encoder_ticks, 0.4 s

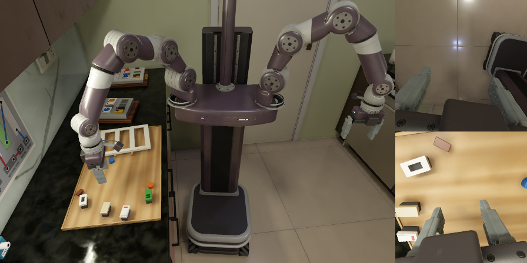R joints 39 31 27 85 -1 37 38, 389 -453 91, -2 0 -100, -97 -25 2, 59. L joints 70 13 33 99 0 35 -70, 180 526 137, 0 0 -100, 0 -100 0, 94. Torso joints 761. Base. Camera 1007 -50 770, -79 -6 -61, -6 100 -2
2487,2406,2359,3014,2038,2469,2479,59,2849,2196,2428,3172,2048,2445,1247,94,761,0,0,2048

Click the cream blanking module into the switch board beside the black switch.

2381,2546,2286,2845,2042,2565,2680,59,2849,2196,2428,3172,2048,2445,1247,94,761,0,0,2048
